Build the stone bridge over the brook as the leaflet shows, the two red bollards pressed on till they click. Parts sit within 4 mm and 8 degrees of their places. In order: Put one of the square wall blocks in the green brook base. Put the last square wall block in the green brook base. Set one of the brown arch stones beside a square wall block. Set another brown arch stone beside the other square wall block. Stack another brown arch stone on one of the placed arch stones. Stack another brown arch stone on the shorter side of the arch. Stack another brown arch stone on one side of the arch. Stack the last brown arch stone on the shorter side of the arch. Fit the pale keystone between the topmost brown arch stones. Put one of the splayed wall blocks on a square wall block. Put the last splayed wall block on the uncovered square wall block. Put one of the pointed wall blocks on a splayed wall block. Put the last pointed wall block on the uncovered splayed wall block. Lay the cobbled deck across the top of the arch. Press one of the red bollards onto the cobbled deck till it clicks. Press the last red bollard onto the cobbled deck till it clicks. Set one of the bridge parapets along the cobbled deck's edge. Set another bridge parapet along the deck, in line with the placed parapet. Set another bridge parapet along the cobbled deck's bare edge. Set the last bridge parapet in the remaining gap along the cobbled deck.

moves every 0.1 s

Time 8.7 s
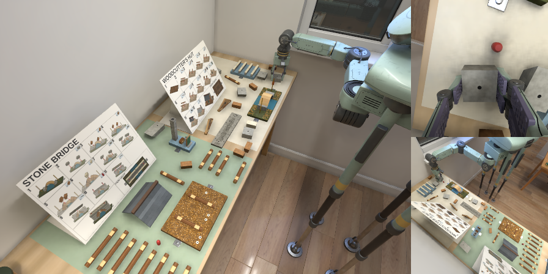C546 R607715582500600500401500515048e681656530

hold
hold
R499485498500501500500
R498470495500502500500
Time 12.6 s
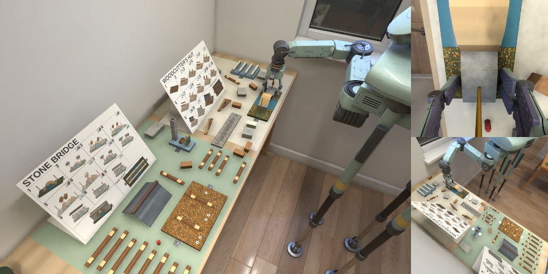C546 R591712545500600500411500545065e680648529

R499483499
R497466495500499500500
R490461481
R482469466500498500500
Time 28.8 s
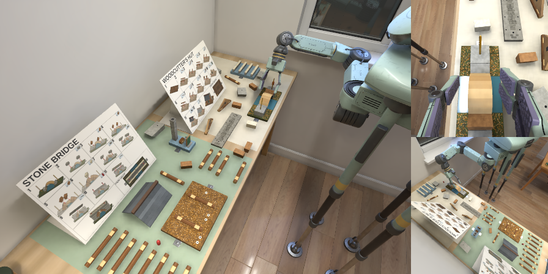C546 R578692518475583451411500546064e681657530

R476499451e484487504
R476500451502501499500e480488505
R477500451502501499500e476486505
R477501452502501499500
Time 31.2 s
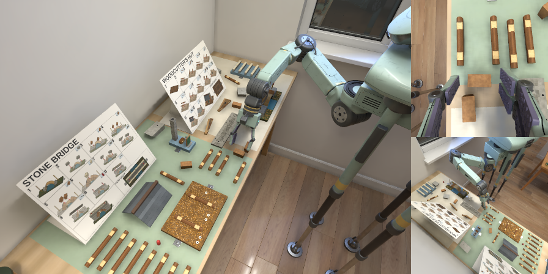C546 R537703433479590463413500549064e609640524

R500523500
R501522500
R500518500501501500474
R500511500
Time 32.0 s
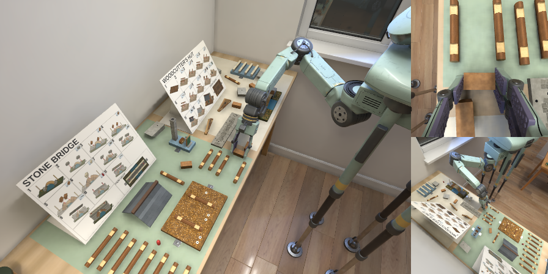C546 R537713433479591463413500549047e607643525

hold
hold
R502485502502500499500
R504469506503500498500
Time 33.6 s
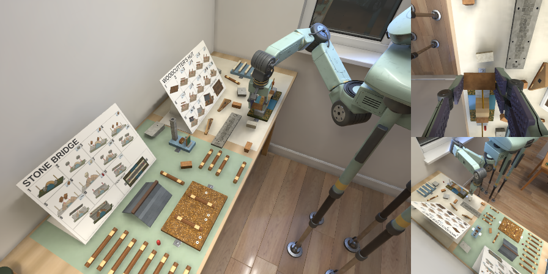C546 R559681476511597521411500546047e621626523

R520494547517499491500
R520497548517499491500
R520503550516499492500
R518511546513499493500
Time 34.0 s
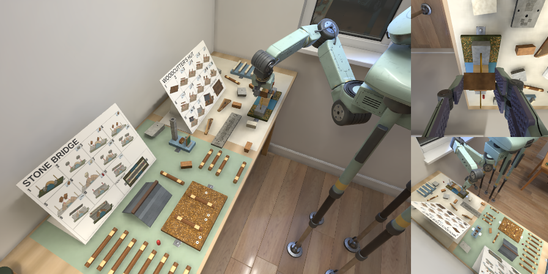C546 R567680496521588543411500546047e627621522

R513528534510500495500
R506540518506500497500
R502542508
R502536505501499500500
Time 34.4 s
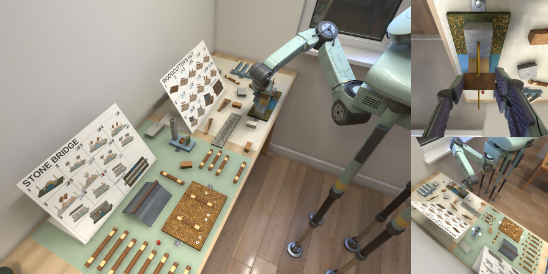C546 R571694506526582551411500545047e628626525

R502520503
hold
R500501499
hold
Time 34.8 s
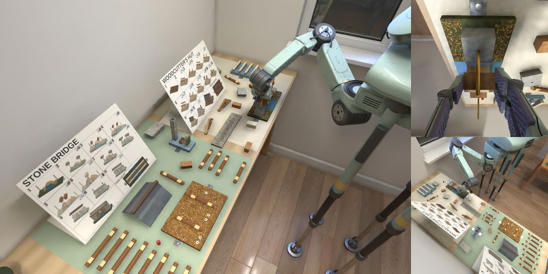C546 R571699506525582551411500545047e627628526

R500501500
R501506503
R502512505
R503516506
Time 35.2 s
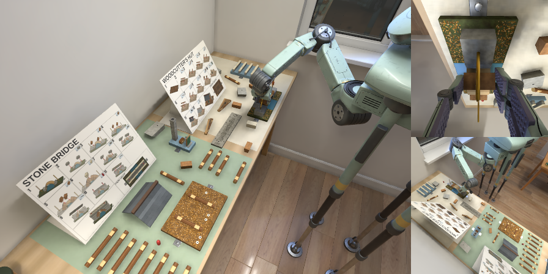C546 R572701507526582551411500545047e628629527

R503516505
R503511503
R502506501
hold
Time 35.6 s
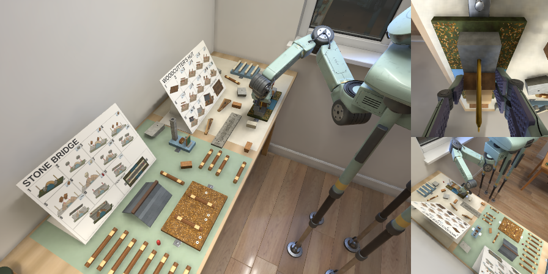C546 R573706509525582551411500545047e628631528

R501501500500500500517
hold
hold
hold
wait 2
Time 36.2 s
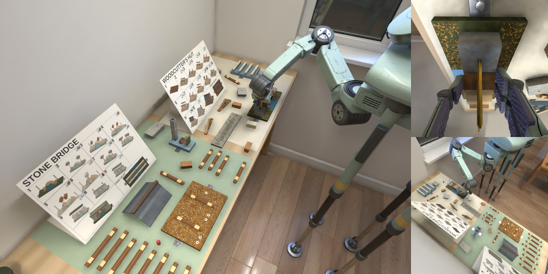C546 R573706509526582551411500545049e628631528

hold
hold
hold
hold
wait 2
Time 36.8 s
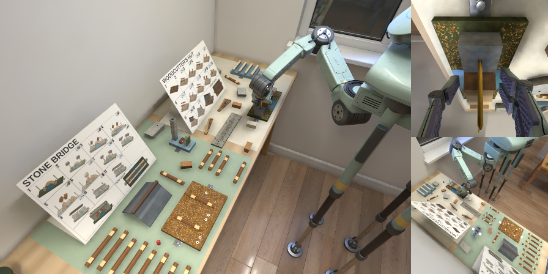C546 R573706509525582551411500545064e628631528

R497485498500501500500
R494471499499502500500
R493473517497506502500
R494485540494510503500
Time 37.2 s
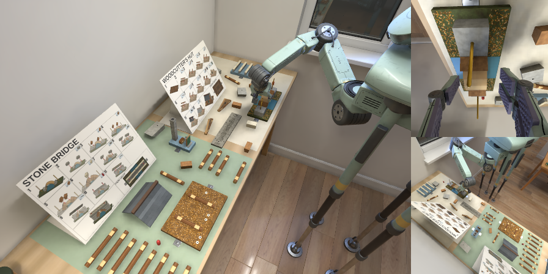C546 R571697513527584548413500550064e630628527

R495494553493514504500
R495498554493515505500
R495500552493516506500
R495501553493516507500
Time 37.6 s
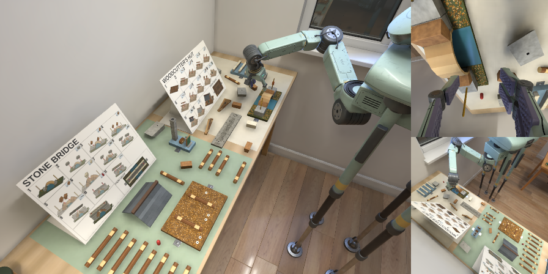C546 R569696535529590531427501568064e639632530

R495502553494515507500
R495504553495514507500
R496508546496511506500
R497511537498508504500
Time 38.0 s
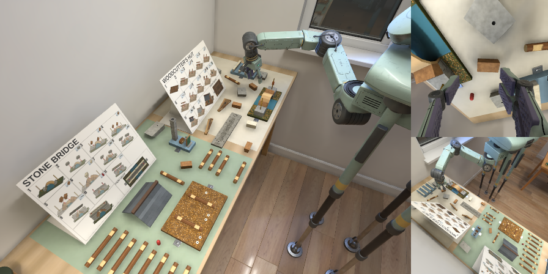C546 R567698555526595518440501580064e641638533

R498509521499504502500
R498504507
R499501500501500501500
hold
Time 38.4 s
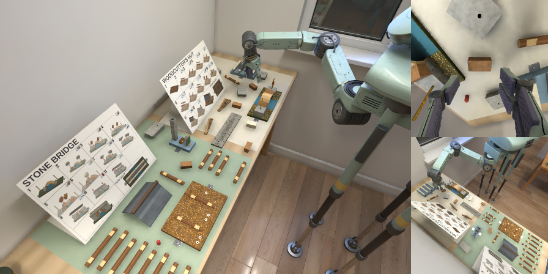C546 R567700558525595518442500582064e640640533

R500500500
R500501500
R500508500
R500517500
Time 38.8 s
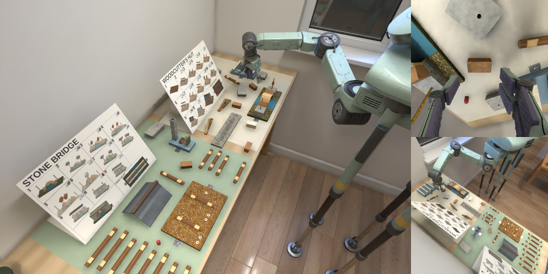C546 R567702558525595518442500582064e641641533

R500523500
R500524500
R500522500
R500518500500500500474
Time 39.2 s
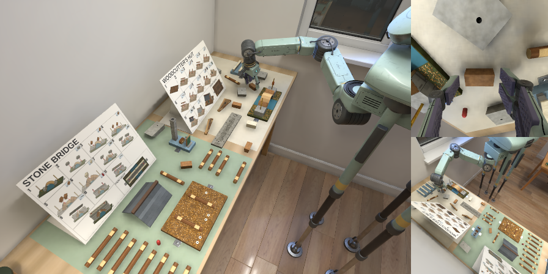C546 R567712559525595518442500582064e641645535

R500511500
hold
R500501500
hold
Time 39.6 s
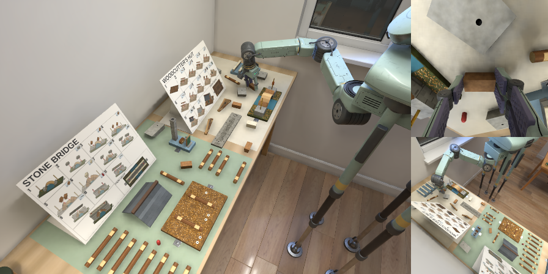C546 R567713559525595518442500582048e640647535

hold
hold
hold
R501484499499498502500
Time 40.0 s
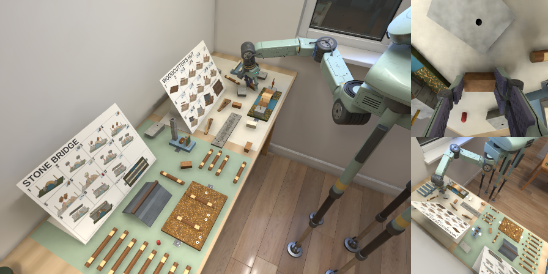C546 R567713558525595518442500582047e640647535

R502468498497496505500
R504460495493493508500
R506462492490490511500e529496499
R508468489489489511500
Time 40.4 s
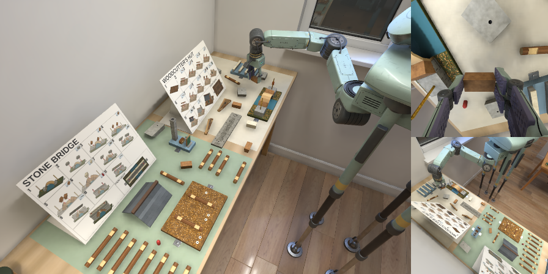C546 R569698556511599510433500574047e649642534

R510473487489489511500
R513478484488489511500
R515482482487489511500
R517487480487489510500
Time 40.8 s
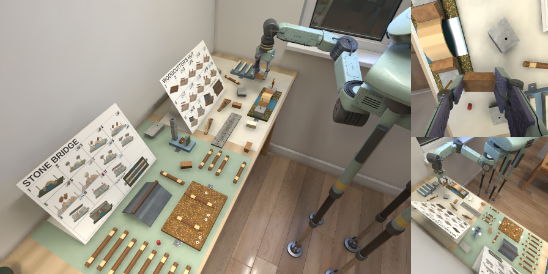C546 R573689550496600496423499564047e662645533

R519493478486489509500
R521500476486489509500
R522506474486489509500
R519514476488491506500
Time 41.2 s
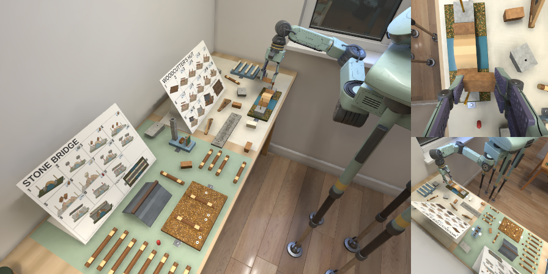C546 R583689539484595474413499550047e675655532

R515518480490493504500
R508515487494496502500
R503506495
hold
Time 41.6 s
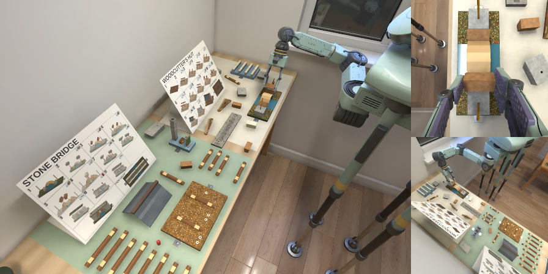C546 R586694535483593467411500546047e680662531

R500500501500500500500
R500501500
R499507499
R499513498
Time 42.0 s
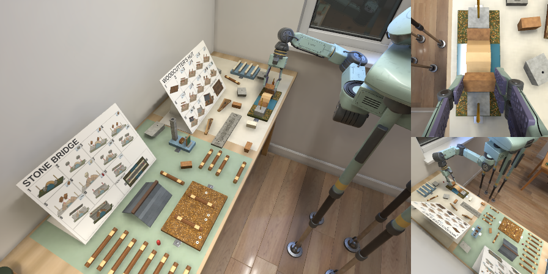C546 R586695534483593467411500545047e680663531

R499517498499500500500
R499516498
R500511498
R501506498
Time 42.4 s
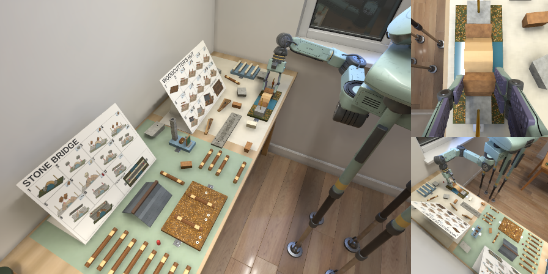C546 R585701534483592466411500545047e680666531

hold
R500501500500500500517
R500501500
hold
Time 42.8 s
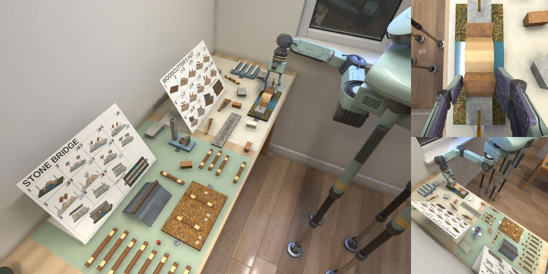C546 R586702533483592466411500545056e681667531

hold
hold
hold
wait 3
R497484497500499500500
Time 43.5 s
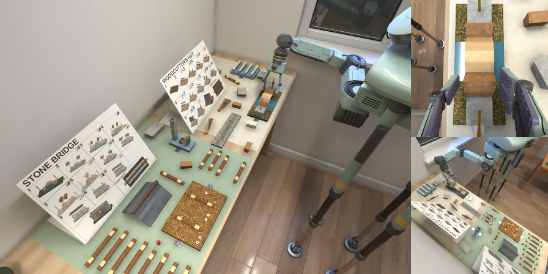C546 R586702533483592466411500545064e681667531

R492470492
R481466481501497500500
R472471470501496499500
R465477462500495499500
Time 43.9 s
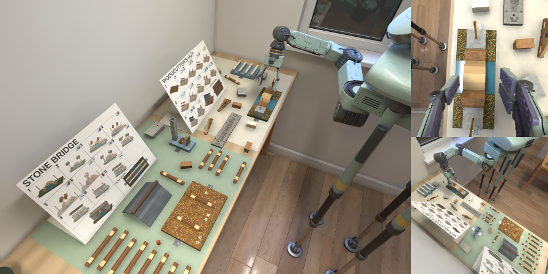C546 R577688524485593466409500541064e674659533

R463481460500495500500
R464486460500495500500
R463489459501495500500
R462492458501494500500
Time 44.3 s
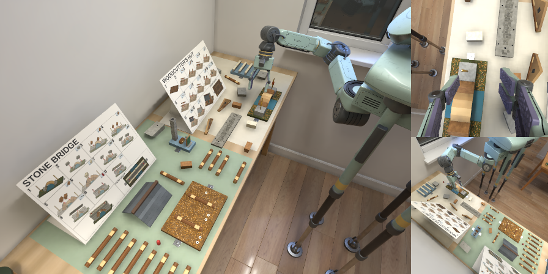C546 R561682507488593466406501534064e657653536

R461494457500493500500
R461496457500493501500e453488497
R462498459500494501500
R462499458501493501500
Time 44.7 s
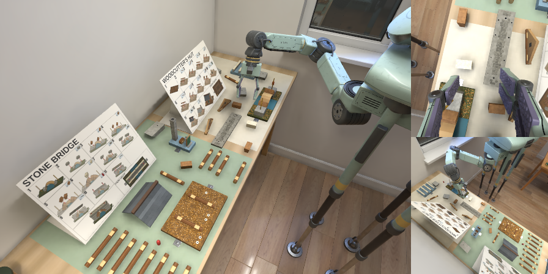C546 R545681490492593465403501525064e637648535

R462501458501493500500
R462502458501493500500
R463502459501493501500
R462504458501493501500
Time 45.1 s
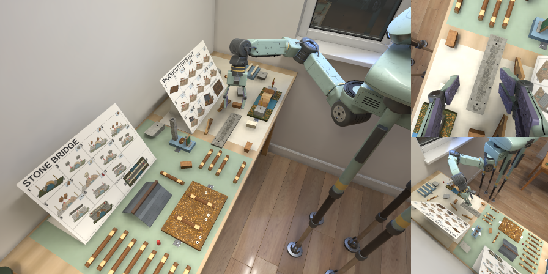C546 R529682472496594466401500514064e616645529

R462505458501493501500
R463506459500493500500
R462506458500493500500
R462508459501494501500
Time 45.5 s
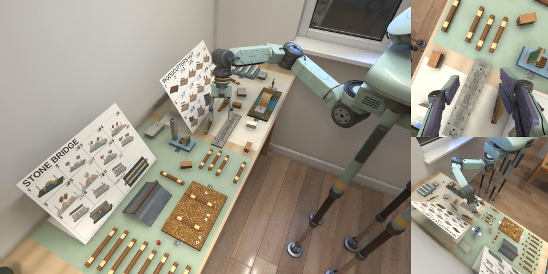C546 R514684454500594467400501504064e595645517

R463509460501494501500
R463510460501494501500
R463511460501494501500
R462512459501494501500
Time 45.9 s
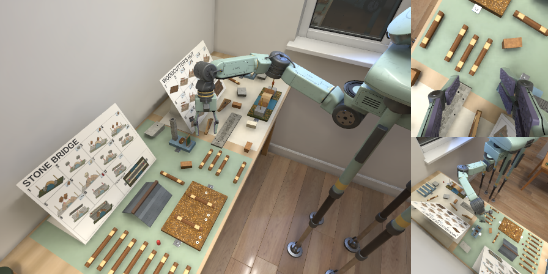C546 R498688437503595468400501495064e577647501

R463513460500495501500
R463516460500496501500
R464519461501496501500
R469522467501497501500
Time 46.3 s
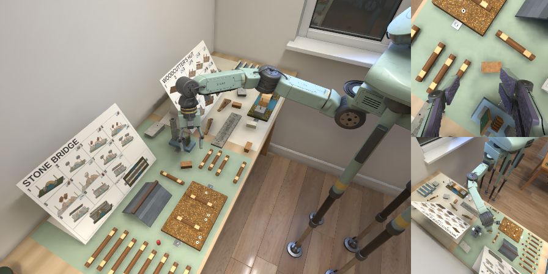C546 R483695421505595469401501488064e564651478

R477523476501498501500
R487515489500499501500
hold
hold
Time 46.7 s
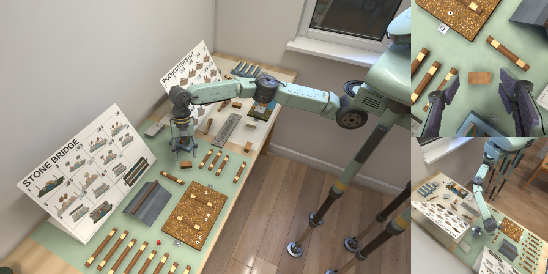C546 R479700416505595469401501486064e560654466

hold
hold
hold
R500509500
R500518500500500501500
